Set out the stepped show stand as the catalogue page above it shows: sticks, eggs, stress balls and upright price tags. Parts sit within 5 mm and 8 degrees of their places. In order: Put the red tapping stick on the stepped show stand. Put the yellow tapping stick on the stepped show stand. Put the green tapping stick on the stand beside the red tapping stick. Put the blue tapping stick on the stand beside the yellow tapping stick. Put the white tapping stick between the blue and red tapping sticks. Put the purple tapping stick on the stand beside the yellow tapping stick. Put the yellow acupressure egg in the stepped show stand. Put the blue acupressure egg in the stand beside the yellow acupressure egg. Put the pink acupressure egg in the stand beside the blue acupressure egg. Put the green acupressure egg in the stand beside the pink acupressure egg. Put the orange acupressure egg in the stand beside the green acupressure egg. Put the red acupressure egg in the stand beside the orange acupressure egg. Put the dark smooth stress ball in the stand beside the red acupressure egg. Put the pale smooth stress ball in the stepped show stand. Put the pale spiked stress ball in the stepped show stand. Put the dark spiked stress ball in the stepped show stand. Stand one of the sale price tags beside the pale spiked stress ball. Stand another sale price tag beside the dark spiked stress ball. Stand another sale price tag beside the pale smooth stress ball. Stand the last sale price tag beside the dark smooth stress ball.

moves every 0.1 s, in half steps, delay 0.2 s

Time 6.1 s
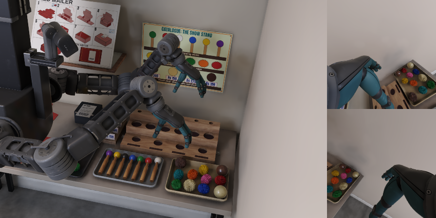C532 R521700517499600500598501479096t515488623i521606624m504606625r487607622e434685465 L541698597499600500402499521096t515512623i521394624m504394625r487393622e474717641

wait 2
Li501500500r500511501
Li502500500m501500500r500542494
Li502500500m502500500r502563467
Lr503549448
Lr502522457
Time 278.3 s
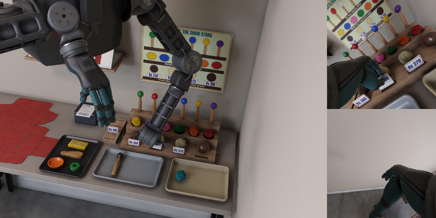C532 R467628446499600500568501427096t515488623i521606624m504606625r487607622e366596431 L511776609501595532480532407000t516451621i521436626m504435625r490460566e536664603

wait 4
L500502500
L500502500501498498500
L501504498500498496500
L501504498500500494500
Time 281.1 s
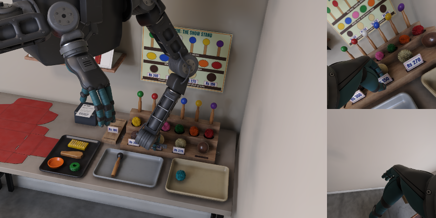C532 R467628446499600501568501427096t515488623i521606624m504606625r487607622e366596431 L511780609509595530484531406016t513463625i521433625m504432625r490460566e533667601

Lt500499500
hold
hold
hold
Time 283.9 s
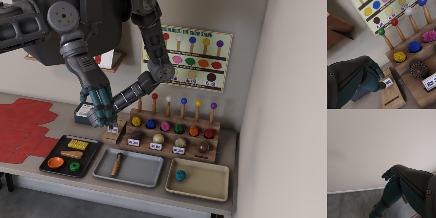C532 R467628446499600501568501427096t515488623i521606624m504606625r487607622e367596431 L455771637508594532480533408014t514462625i521433625m504433625r490460566e509677610

L500506520
hold
hold
hold
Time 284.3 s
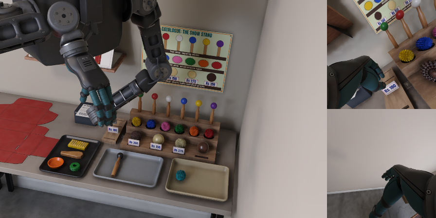C532 R467628446499600501568501427096t515488623i521606624m504606625r487607622e366596431 L455772643508594533480534408014t514462625i521433625m504433625r490460566e508677612

hold
L500510500499502502500
L502522501
L502536501497502501500
L500544500
L498540499
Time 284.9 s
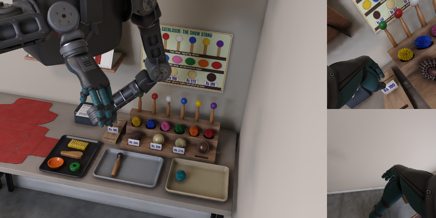C532 R467628446499600501568501427096t515488623i521606624m504606625r487607622e366596431 L455775643508594533479533408014t514462625i521433625m504433625r490460566e506677611

L500530500
L502516501
hold
hold
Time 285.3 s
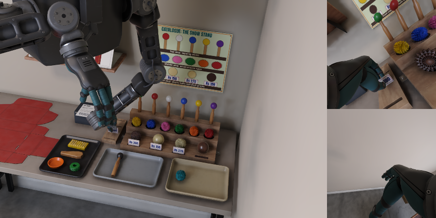C532 R467628446499600500568501427096t515488623i521606624m504606625r487607622e366596431 L455782643508595532478533408014t514462625i521433625m504433625r490460566e501679609

hold
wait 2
Lt502489496i500504500m500503500
hold
hold
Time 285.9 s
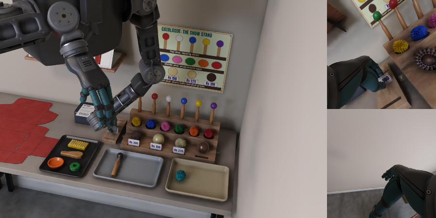C532 R467628446499600500568501427096t515488623i521606624m504606625r487607622e366596431 L455782643508595532478533408011t514459624i521434626m504433625r490460566e501679609

Li500501500
Lt501496499
Lt501495498i500502499
Lt501494498i500503499
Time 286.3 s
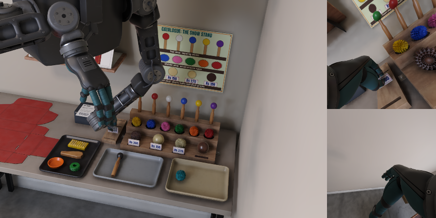C532 R467628446499600501568501427096t515488623i521606624m504606625r487607622e366596431 L455782643508595532478533408002t515452621i521436626m504435625r490460566e501679609

Lt501494497i500504499
Li500505499
Li500506498m501501499
hold
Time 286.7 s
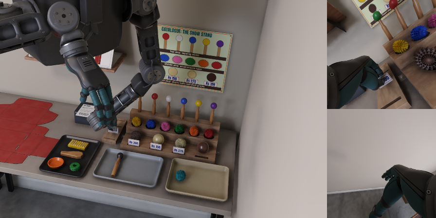C532 R467628446499600501568501427096t515488623i521606624m504606625r487607622e366596431 L455782643508595532478533408000t516450621i521435626m504435626r490460566e501679609

hold
hold
L500488500
L500472500
L500444500
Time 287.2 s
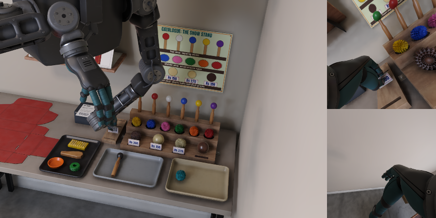C532 R467628446499600500568501427096t515488623i521606624m504606625r487607622e366596431 L455782643508595532478533408000t516451621i522436625m505435625r490460566e501679609

L500424494
L500418470
L503428442503500499500
L521454415
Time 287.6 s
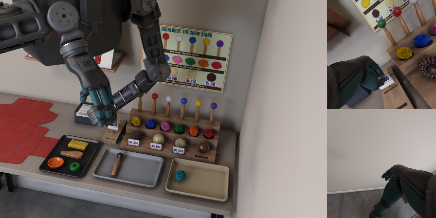C532 R467628446499600501568501427096t515488623i521606624m504606625r487607622e366596431 L455770642507595532478532408000t516451621i522436625m505434625r490460566e511676612

L545480408
L574496418500498500500
L591498434
L605498451e561470500
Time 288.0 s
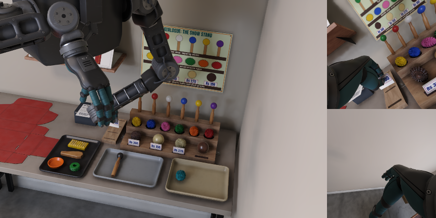C532 R467628446499600500568501427096t515488623i521606624m504606625r487607622e366596431 L461762626508594532478533408000t516451621i522436625m505434625r490460566e519674607

L609500459
L611500469
L612500471
L614500472
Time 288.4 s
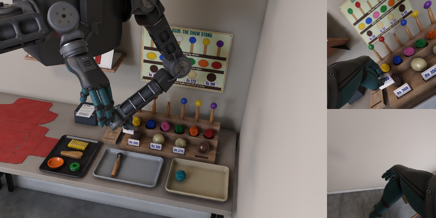C532 R467628446499600501568501427096t515488623i521606624m504606625r487607622e366596431 L482762616507594533479533408000t516451621i522436625m505434625r490460566e531667607

L611500473
L611500473
L613500474
L613500474
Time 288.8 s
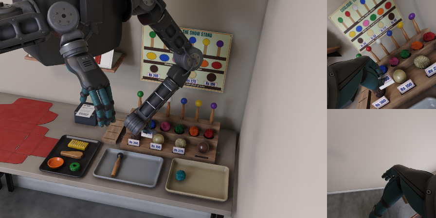C532 R467628446499600500568501427096t515488623i521606624m504606625r487607622e366596431 L501762611507594533479533408000t516451621i522436625m505434625r490460566e539661608

L613500474
L611500473
L611500473500498500500
L613500474
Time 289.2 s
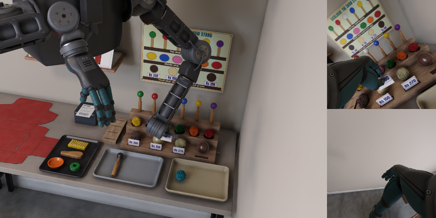C532 R467628446499600500568501427096t515488623i521606624m504606625r487607622e366596431 L524762606507594533479534408000t516451621i522436625m505434625r490460566e546654607

L613500474
L611504473
L606514475
L581540484
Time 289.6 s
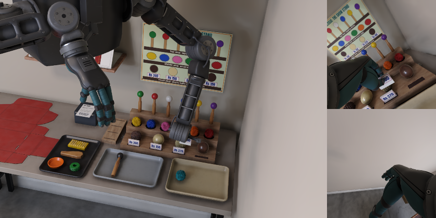C532 R467628446499600500568501427096t515488623i521606624m504606625r487607622e367596431 L547762601506594533481534408000t516451621i522436625m505434625r490460566e550650605

L552562494
L522560500
L507542503
L501520503
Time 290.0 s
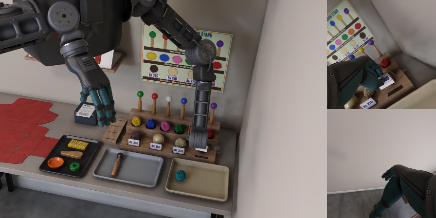C532 R468628446499600500568501427096t515488623i521606624m504606625r487607622e367596431 L564769598506594533481534408000t516451621i522436625m505434625r490460566e548654598

L499508502
hold
hold
hold
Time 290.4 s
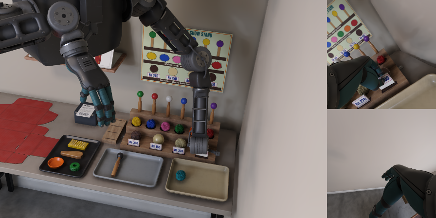C532 R467628446499600500568501427096t515488623i521606624m504606625r487607622e367596431 L565775598506594533480534408000t516451621i522436625m505434625r490460566e544658595

hold
hold
hold
L502500501
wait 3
L500500500501498503500
L502502501500496504500
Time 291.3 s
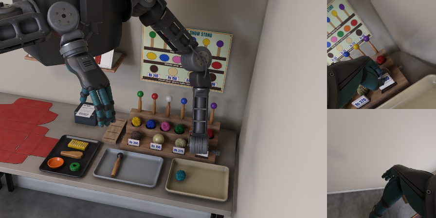C532 R467628446499600501568501427096t515488623i521606624m504606625r487607622e367596431 L565775598506594533480534408000t516451621i522436625m505434625r490460566e544658595

L504504500501492509500
L504506500500490511500
L503506499501492509500
L502508501500496504500
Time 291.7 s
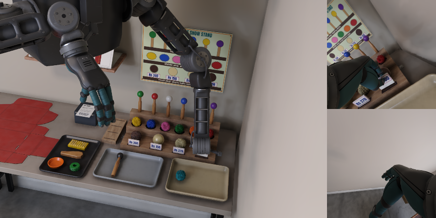C532 R467628446499600501568501427096t515488623i521606624m504606625r487607622e367596431 L566775598501594534483533407000t516451621i522436625m505434625r490460566e544658594

L500508500
L500506500
hold
hold
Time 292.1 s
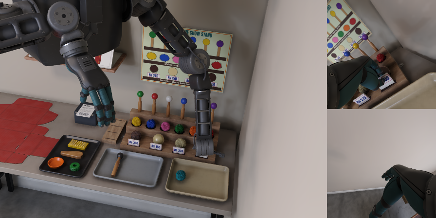C532 R467628446499600500568501427096t515488623i521606624m504606625r487607622e367596431 L566777598497594534484533407000t516451621i522436625m505434625r490460566e543659592

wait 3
L503500499
L503502499
L501504498498500495500
L496504498497502492500
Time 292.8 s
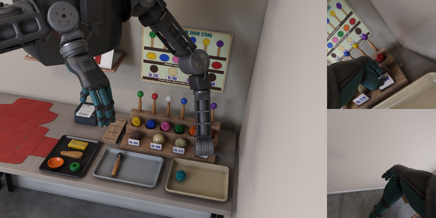C532 R467628446499600501568501427096t515488623i521606624m504606625r487607622e367596431 L566777598497594534484533407000t516451621i522436625m505434625r490460566e542660592

L495506502498502490500
L495508502499500491500
L496512500499500493500
L496514498500500496500
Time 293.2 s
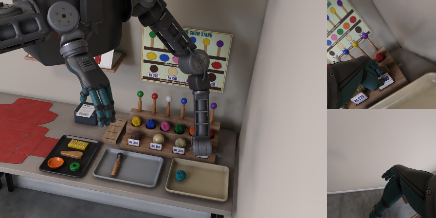C532 R467628446499600501568501427096t515488623i521606624m504606625r487607622e367596431 L566778598503595532485532407000t516451621i522436625m505434625r490460566e542660592

hold
hold
hold
Lt497512504i500496500m500498500
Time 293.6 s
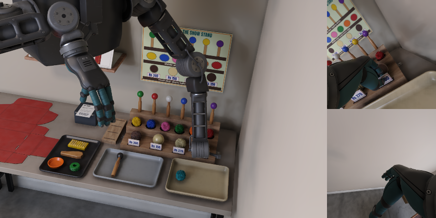C532 R467628446499600500568501427096t515488623i521606624m504606625r487607622e367596431 L565780598505595532486533407000t516451621i522436625m505434625r490460566e540662591

L500500500t496520506m500497500
Lt496521505
Lt499508501m500499500
Lt501496499i500501500m500501500
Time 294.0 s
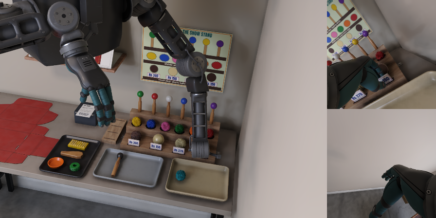C532 R467628446499600500568501427096t515488623i521606624m504606625r487607622e367596431 L565780598505595532486533407017t513465625i522433625m505432625r490460566e540662591

Lt502492498
Lm499501500
hold
hold
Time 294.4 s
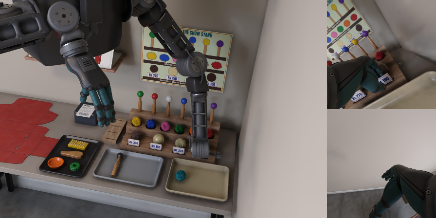C532 R467628446499600501568501427096t515488623i521606624m504606625r487607622e367596431 L565780598505595532486533407015t513463624i522434625m504433625r490460566e540662591

L500488500t501516500i502495500m502495500
L499472497
L499446487
L495428470m501499500
